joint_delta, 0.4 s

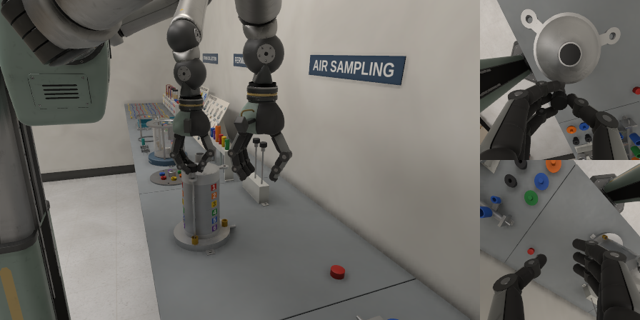R joints 120 55 -120 131 -76 9 28, 412 -261 296, 1 0 -100, -70 71 -1, 42, tips 0 -31 145, 23 29 147, 0 29 147, -23 28 146. L joints 115 -6 -111 121 -58 10 10, 313 -62 251, 0 1 -100, 91 -42 -1, 21, tips 0 19 145, 23 -8 144, 0 -19 147, -23 -9 144. Torso joints 855. Base. Camera 152 -817 527, 34 88 -32, 93 -36 2

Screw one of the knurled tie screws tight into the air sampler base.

R502501501503499501501501t500500500i500500500m500500500r500500500 L551478468507568518009485t500487495i500499500m500514495r500499500 T499 B500500500
